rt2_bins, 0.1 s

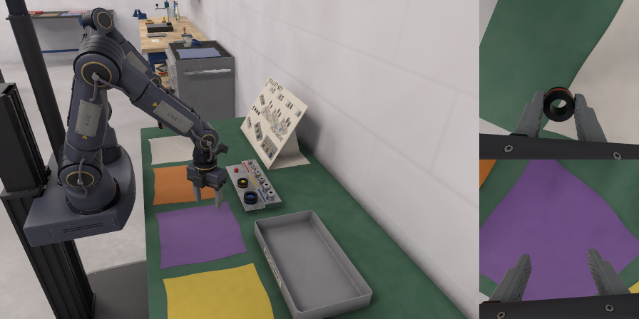R 401 -283 967, 1 0 -100, 70 -71 0, 64. L 321 423 925, 8 4 -100, 39 -92 -1, 32. Base. Camera 262 -1088 1596, 25 82 -51, 96 -29 0

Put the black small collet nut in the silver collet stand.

0 128 128 128 128 128 128 106 137 115 129 128 128 122 252 128 128 128
